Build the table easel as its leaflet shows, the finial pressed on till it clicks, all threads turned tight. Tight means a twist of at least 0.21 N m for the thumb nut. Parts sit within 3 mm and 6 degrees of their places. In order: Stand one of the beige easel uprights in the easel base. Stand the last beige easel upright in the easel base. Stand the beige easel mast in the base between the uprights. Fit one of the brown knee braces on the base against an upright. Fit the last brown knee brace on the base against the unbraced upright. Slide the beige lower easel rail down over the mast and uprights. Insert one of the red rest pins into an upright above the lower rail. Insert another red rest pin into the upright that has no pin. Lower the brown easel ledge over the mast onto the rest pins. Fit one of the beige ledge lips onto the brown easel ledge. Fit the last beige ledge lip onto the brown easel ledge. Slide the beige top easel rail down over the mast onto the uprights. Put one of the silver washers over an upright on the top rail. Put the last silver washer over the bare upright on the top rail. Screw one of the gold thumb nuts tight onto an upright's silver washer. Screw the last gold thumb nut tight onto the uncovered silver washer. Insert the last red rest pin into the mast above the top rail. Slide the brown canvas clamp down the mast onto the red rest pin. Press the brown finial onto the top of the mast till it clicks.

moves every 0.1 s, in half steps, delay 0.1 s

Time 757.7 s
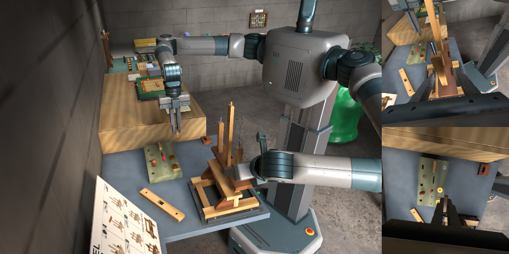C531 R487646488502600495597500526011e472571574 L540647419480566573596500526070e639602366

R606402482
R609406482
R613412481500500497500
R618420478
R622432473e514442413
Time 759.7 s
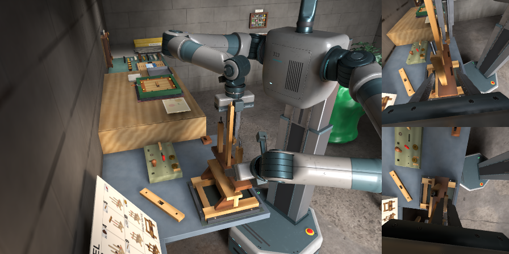C531 R539638448500600500597500525011e486564514 L540647419480566573596500526070e639602366

R502556504
R500534503e499518499
hold
R500506503
hold
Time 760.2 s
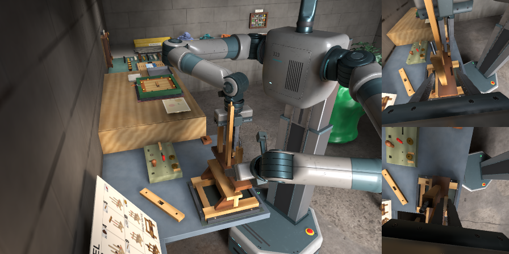C531 R538648448500600500597500526011e486568514 L540647419480566573596500526070e639602366

hold
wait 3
R500498506
L499496504
hold
R499498504
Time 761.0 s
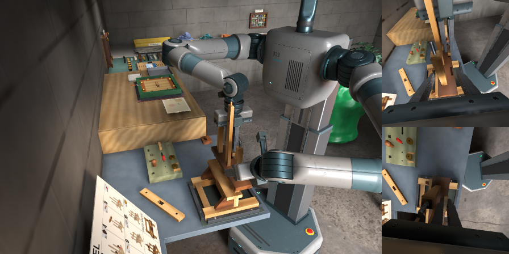C531 R538648448500600500597500525011e486568514 L540647419480566573596500526070e639602366

hold
hold
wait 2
R500500503499500501500
R500502503500500503500
R500506503
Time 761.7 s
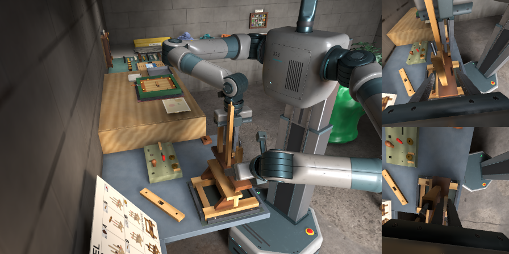C531 R538648449499600500597501525011e486568514 L540647419480566573596500526070e639602366

R501510501
R501512501
R500512503
R500512503
R500514503
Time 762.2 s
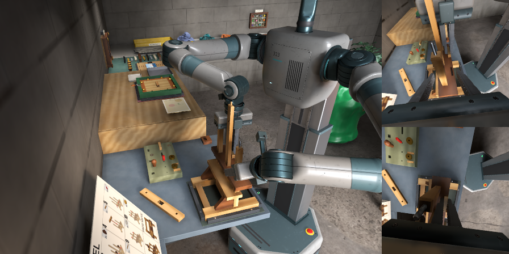C531 R538651448499600500597501525011e486569513 L540647419480566573596500526070e639602366

R500512503
hold
hold
hold
R499502504499500501510 L501496487500498500490
L504490467501494499500
